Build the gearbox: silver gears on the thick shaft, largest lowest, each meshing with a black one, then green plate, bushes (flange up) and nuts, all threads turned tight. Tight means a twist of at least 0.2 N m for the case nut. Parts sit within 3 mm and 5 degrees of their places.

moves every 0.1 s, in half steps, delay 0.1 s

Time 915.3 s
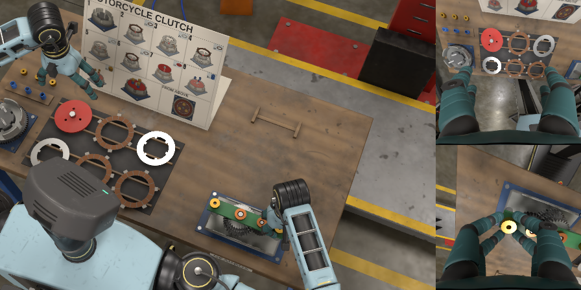C564 R543842355500600500400500494013t518485631i519514631m481514631r481486631e555787280 L416788429500600500596500471112t519566631i519434631m481434631r481566631e350758398

R499498498500360500500
R499498498500360500500
R499500498500360500500e502504503
R499500498502362499500
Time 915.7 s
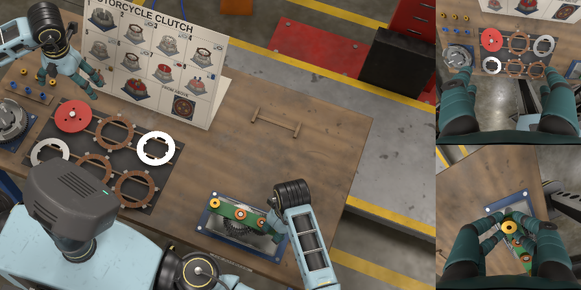C564 R543841356500600500429500429013t518485631i519514631m481514631r481486631e555787280 L416788429500600500596500471112t519566631i519434631m481434631r481566631e350758398

R499498498502362499500
R499498498502360499500
R498498497499360498500
R498500497499360498500e501504502 Le500500503
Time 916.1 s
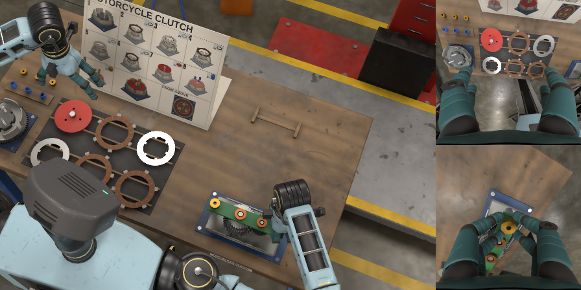C564 R544842356500600500514500401013t518485631i519514631m481514631r481486631e555787280 L416788429500600500596500471112t519566631i519434631m481434631r481566631e350758398

R499500498500360500500
R497498500500360500500
R499498498500360500500
R499498498502362499500
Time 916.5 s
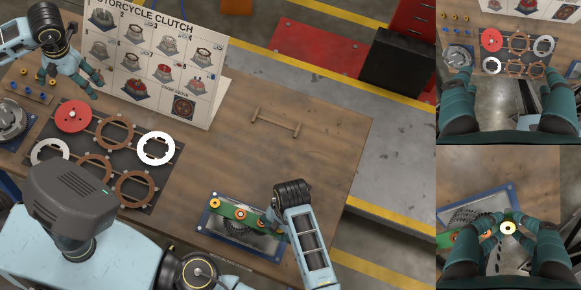C564 R544842355500600500576500435013t518485631i519514631m481514631r481486631e555787280 L416788429500600500596500471112t519566631i519434631m481434631r481566631e350758398

R499498498500362500500e503504500
R499500498500360500500
R499500498500360500500
R499498498500360500500t500504500i500495500m500496500r500504500
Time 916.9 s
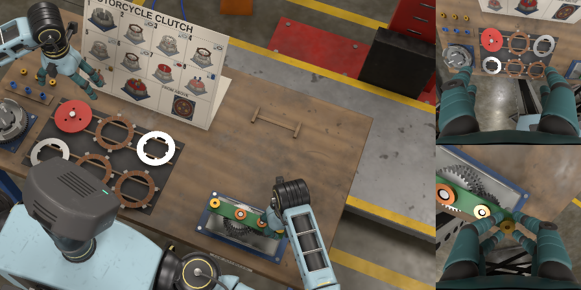C564 R544842355500600500597500523013t518485631i519514631m481514631r481486631e555788280 L416788429500600500596500471112t519566631i519434631m481434631r481566631e350758398

R499498498500360500500
R497498500500360500500m500496500r500504500e501504502 Le502500503
R499500498500360500500t500504500i500495500m500496500r500505500
R499500498500368500500t500499500i500495500m500496500
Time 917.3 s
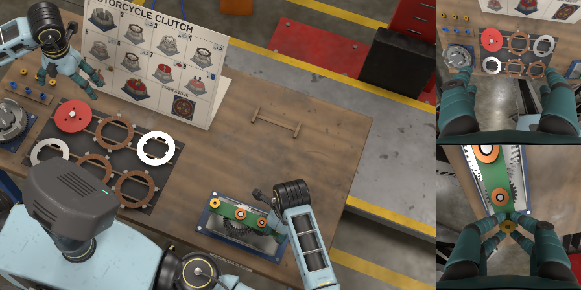C564 R543842355500600500549500587005t518489631i519510631m481511631r481489631e555787280 L416788429500600500596500471112t519566631i519434631m481434631r481566631e350758398

R499500498500408500500i500495500m500496500r500505500
Ri500496500m500496500r500505500
Rt500502500i500497498m500498499r500502499
R500498497500508500500t500506499i500492496m500494497r500506497
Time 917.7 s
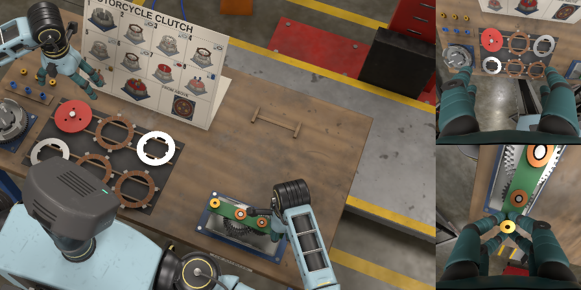C564 R543842356500600500501500600003t518488631i519507632m481507631r481493631e555787280 L416788429500600500596500471112t519566631i519434631m481434631r481566631e350758398

R499498496500548500500
R499498498500592500500t500504499i500494497m500495498r500505498
R499500498500624500500t500503499i500493497m500494498r500506498e504502505
R499498498500638500500t500504498i500492497m500493497r500508497
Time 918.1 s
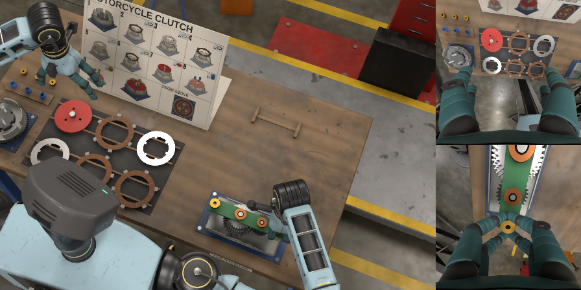C564 R543842356500600500532500595000t518491631i519505630m481507630r481494631e555787280 L416788429500600500596500471112t519566631i519434631m481434631r481566631e350758398

R500498497500640500500t500505498i500492496m500491496r500509496
R500500497500640500500t500506497i500491496m500490495r500510495
R499500498500640500500t500507497i500490495m500488494r500511494e503502500
R499498498500640500500i500490495r500512494
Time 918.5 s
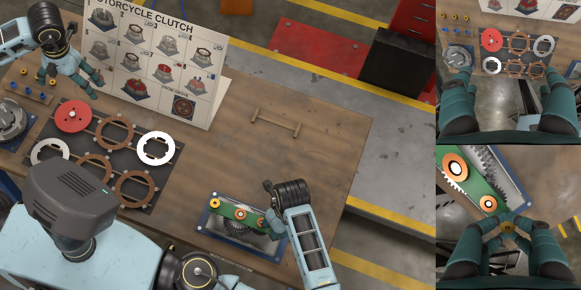C564 R543842356500600500591500541000t519493630i519501629m481506630r481495630e555787280 L416788429500600500596500471112t519566631i519434631m481434631r481566631e350758398

R499498498500640500500
R499498498502640499500
R499498498502640499500e502502499
R497498500502640499500
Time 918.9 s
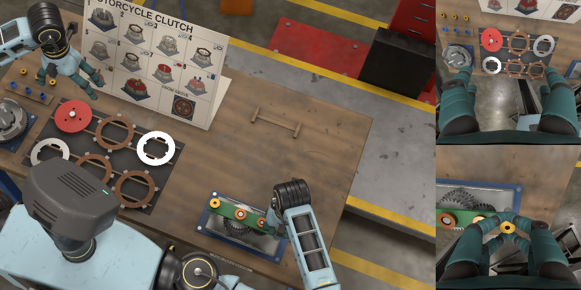C564 R544842355500600500592500460000t519493630i519501629m481504630r481496630e555787280 L416788428500600500596500471112t519566631i519434631m481434631r481566631e350758398

R498498501500640500500
R500498500500640500500
R500498500500640500500e505504504
R500498500500640500500
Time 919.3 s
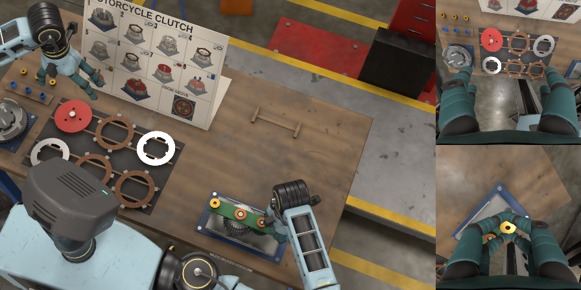C564 R543842355500600500532500405000t519493630i519501629m481505630r481497630e555787280 L416788428500600500596500471112t519566631i519434631m481434631r481566631e350758398

R500498500500638500500
R500500500500640500500
R500500500500640500500
R500498500500640500500e504504502
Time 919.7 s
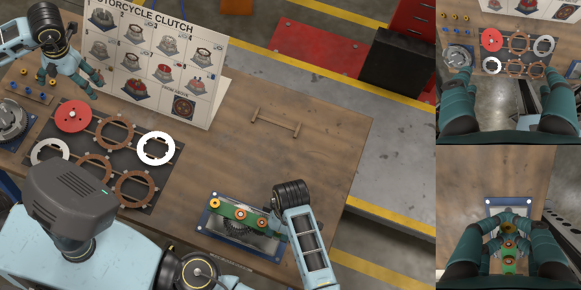C564 R543842355500600500452500412000t519494629i519501629m481506630r481497630e555787280 L416788429500600500596500471112t519566631i519434631m481434631r481566631e350758398

R502498499500640500500 Le499494496
R502498499500640500500
R502500499500640500500
R500500500500640500500t500505498
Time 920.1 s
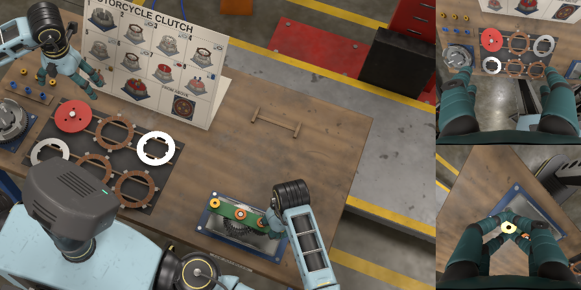C564 R543842355500600500406500466000t519494629i519501629m481507630r481497630e555788280 L416788429500600500596500471112t519566631i519434631m481434631r481566631e350758398

R500500500500640500500m500487494
R500500500500640500500e504504502
R500500500500638500500
R500500500500632500500
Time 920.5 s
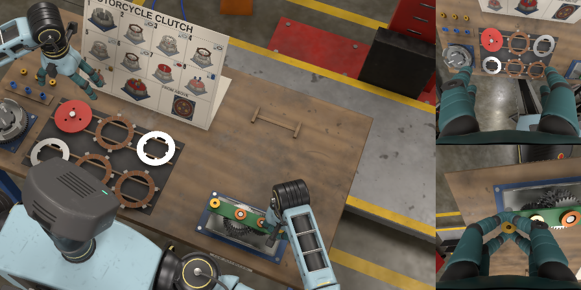C564 R543842355500600500417500555000t519494630i519501629m481507631r481496630e555787280 L416788428500600500596500471112t519566631i519434631m481434631r481566631e350757398

R500500500500594500500
hold
hold
hold
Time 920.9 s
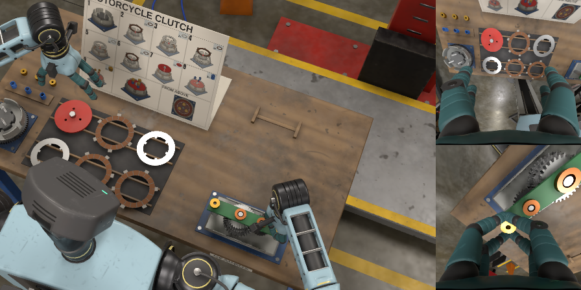C564 R543842355500600500454501589000t519493630i519500629m481507631r481496630e555787280 L416788429500600500596500471112t519566631i519434631m481434631r481566631e350758398

hold
Rt500504498i500498498m500490496r500506497
R502498499500488500500t500501500i500503501m500497499r500500499
R502498499500450500500t500494501i500510502m500505500r500493501
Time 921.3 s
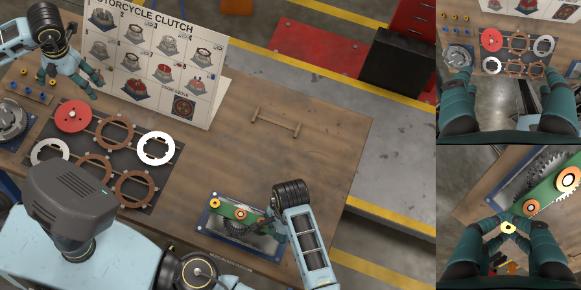C564 R543842355500600500455500589000t519494630i519500628m481507631r481496630e555787280 L416788429500600500596500471112t519566631i519434631m481434631r481566631e350758398

R502498499500406500500t500490501i500514502m500507500r500491501
R500500500500374500500t500489501i500515502r500492501e503504500
R500500500500362500500t500496501i500513502
R499500498500360500500
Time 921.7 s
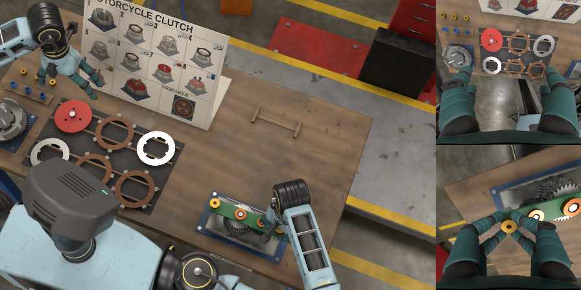C564 R544842356500600500416500554013t519484631i519513631m481513631r481488631e555787280 L416788429500600500596500471112t519566631i519434631m481434631r481566631e350758398

R498498497500360500500t500502500i500501500
R498498497500360500500i500497500r500499500
R498498497500360500500e501502502
R499500498500360500500
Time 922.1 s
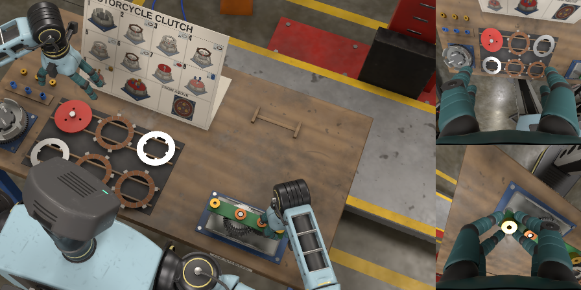C564 R544842355500600500401500484016t519485631i519517631m481514631r481486631e555787280 L416788429500600500596500471112t519566631i519434631m481434631r481566631e350758398

R497500500502360499500
R497500500502360499500
R499498498502360499500e501502502
R499498498500362500500
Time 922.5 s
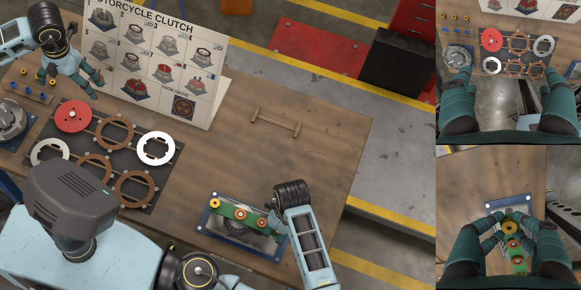C564 R544842356500600500454500411013t519485631i519514631m481514631r481486631e555787280 L416788429500600500596500471112t519566631i519434631m481434631r481566631e350758398

R499498498500362500500
R499500498500362500500
R499498498502360499500e501502502
R499498498502360499500
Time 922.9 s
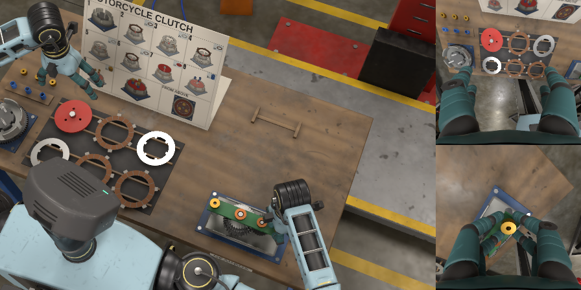C564 R544842356500600500534500406013t519485631i519514631m481514631r481486631e555787280 L416788429500600500596500471112t519566631i519434631m481434631r481566631e350758398

R499498498502360499500
R498500497500360500500
R499500498500360500500e502502503
R499498498500360500500
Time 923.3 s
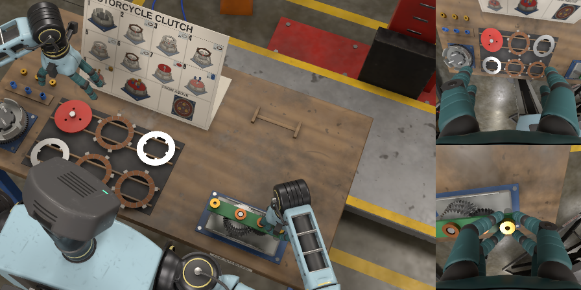C564 R544842356500600500588500452013t519485631i519514631m481514631r481486631e555787280 L416788429500600500596500471112t519566631i519434631m481434631r481566631e350758398

R499498498500360500500
R499498498500360500500
R499500498500362500500t500505500i500495500m500496500r500505500e501504502 Le501498502
R499498498502362499500
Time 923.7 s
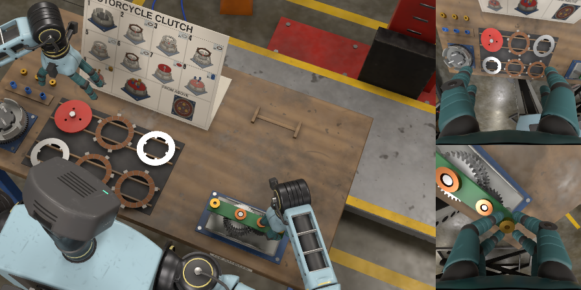C564 R544842355500600500594500533013t519485631i519514631m481514631r481486631e555787280 L416788429500600500596500471112t519566631i519434631m481434631r481566631e350758398

R499498498502360499500t500505500i500495500m500496500r500505500
R499500498500360500500t500505500i500495500m500495500r500505500
R499500498500368500500t500499500i500495500r500505500
R499500498500408500500i500497500m500495500r500505500
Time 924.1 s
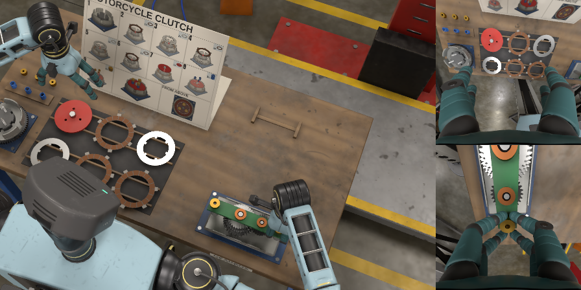C564 R544842356500600500540500592002t519491631i519509631m481510631r481491631e555787280 L416788429500600500596500471112t519566631i519434631m481434631r481566631e350757398

Rt499499500i500499500m500497500r500502500
Rt499505498i500495497m500496498r500505497
R500498497499506498500t500509497i500489495m500491495r500509495
R499498498499548498500t500510496i500486493m500488494r500512493e505508504
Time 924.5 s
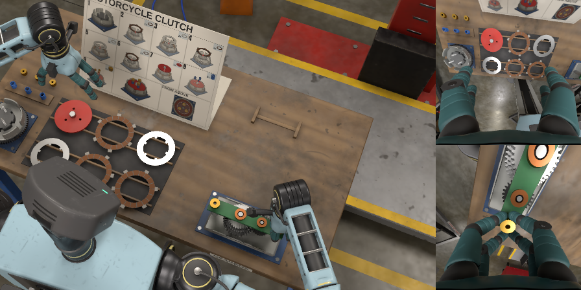C564 R544842356500600500501500600001t519491631i519508632m481507631r481493631e555787280 L416788429500600500596500471112t519566631i519434631m481434631r481566631e350757398

R500498497500592500500
R502498499500626500500
R502500499500638500500
R502500499500642500500
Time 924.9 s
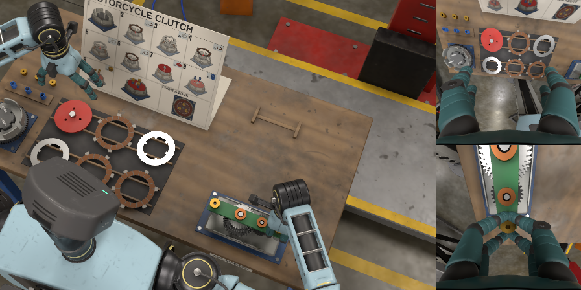C564 R543842355500600500550500587000t519494630i519505630m481506630r481495630e555788280 L416788429500600500596500471112t519566631i519434631m481434631r481566631e350758398

R502498499502642499500e502502499
R500498497502642499500r500511495
R499498498502640499500
R499500498500640500500
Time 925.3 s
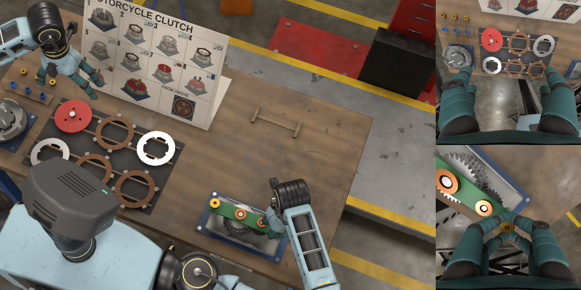C564 R544842356500600500595500531000t519494630i519503629m481506630r481495630e555787280 L416788429500600500596500471112t519566631i519434631m481434631r481566631e350758398

R499500498501640502500
R499500498500640500500e500504500 Le501498502
R500498500500640500500
R498498501500640500500
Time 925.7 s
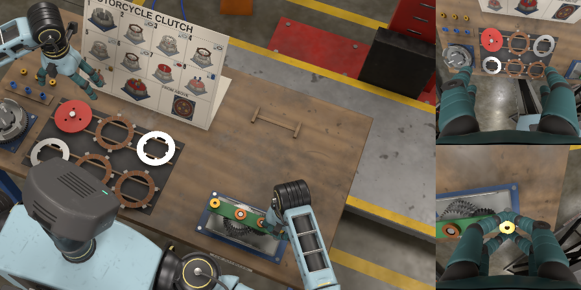C564 R544842355500600500581500442000t519493630i519504630m481506630r481495630e555787280 L416788428500600500596500471112t519566631i519434631m481434631r481566631e350758398

R498500501502640499500
R500500500502640499500
R501500502500640500500e503502500
R501500502500640500500
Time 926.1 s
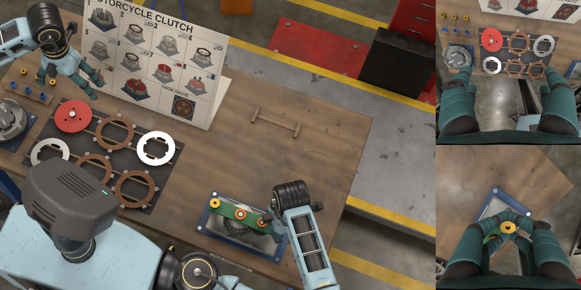C564 R543842355500600500522500403000t519493630i519505630m481505630r481496630e555787280 L416788428500600500596500471112t519566631i519434631m481434631r481566631e350758398

R503498500500640500500m500491495
R502498499500640500500
R502500499500640500500e504504502
R502500499500640500500
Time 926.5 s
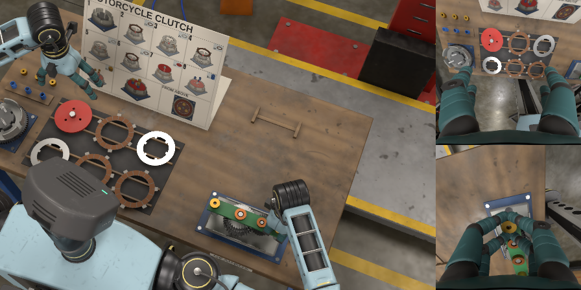C564 R543842356500600500443500418000t519493630i519505630m481506630r481498629e555787280 L416788429500600500596500471112t519566631i519434631m481434631r481566631e350758398

R502500499500638500500
R500500497500638500500
R499500498500640500500
R500500500500640500500e504504502
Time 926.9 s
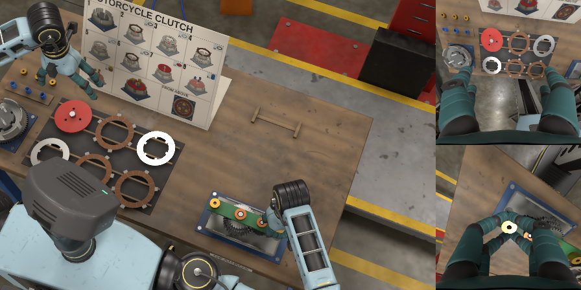C564 R544842355500600500401500486000t519493630i519505630m481508631r481497629e555787280 L416788429500600500596500471112t519566631i519434631m481434631r481566631e350758398

R500500500500640500500
R500500500501640502500
R500500500501632502500
R500498500500594500500
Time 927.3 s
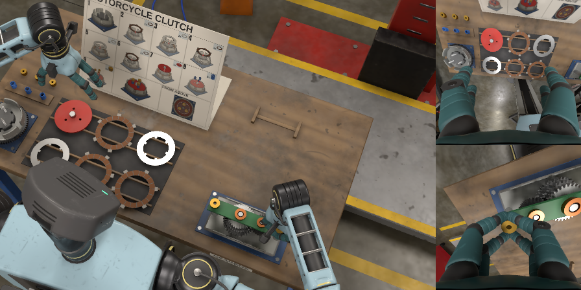C564 R543842355500600500430500571000t519493630i519505630m481508631r481497629e555787280 L416788428500600500596500471112t519566631i519434631m481434631r481566631e350758398

R500498500500550500500
hold
hold
hold
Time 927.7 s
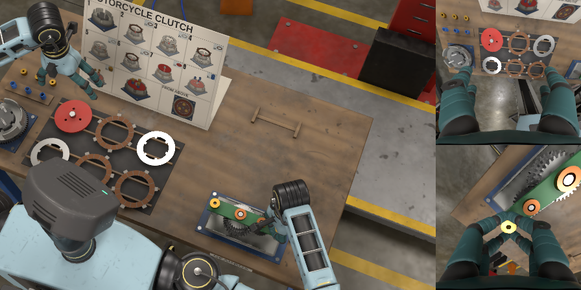C564 R543842355500600500455500589000t519493630i519505630m481508631r481497629e555787280 L416788429500600500596500471112t519566631i519434631m481434631r481566631e350758398

R502500499500496500500i500490495
R500500500500486500500t500504498i500494497m500492496r500504497
R500500500500448500500t500497500i500503500m500500499r500496500
R500498500500406500500t500493501i500509501m500506500r500490501e501506502 Le500498500
R502498499500376500500t500493501i500510501r500490502
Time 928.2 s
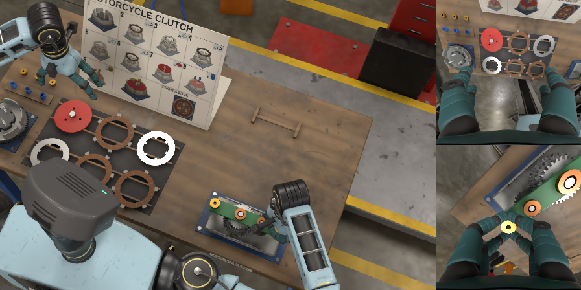C564 R543842355500600500447500585000t519493630i519505630m481508630r481495629e555787280 L416788429500600500596500471112t519566631i519434631m481434631r481566631e350758398

R502500499500364500500i500509501m500506501
R499500498502360499500i500507501r500496501
R497500500502360499500i500502500
R497498500502360499500
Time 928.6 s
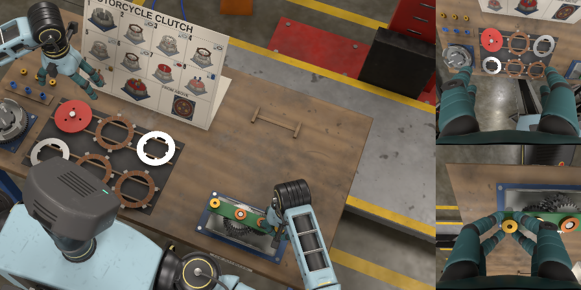C564 R544842356500600500403500525013t519486631i519515631m481514631r481486631e555787280 L416788429500600500596500471112t519566631i519434631m481434631r481566631e350757398

R499500498499360498500i500499500e505504504
R499500498499360498500
R499498498499360498500i500498500
R499498498500360500500i500499500
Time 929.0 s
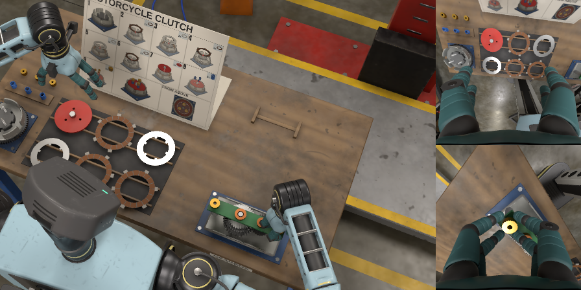C564 R544842356500600500416500446014t519486631i519516631m481514631r481486631e555787280 L416788429500600500596500471112t519566631i519434631m481434631r481566631e350757398

R499498498500362500500
R499500498502362499500e503504500
R498500497502360499500
R498500497502360499500
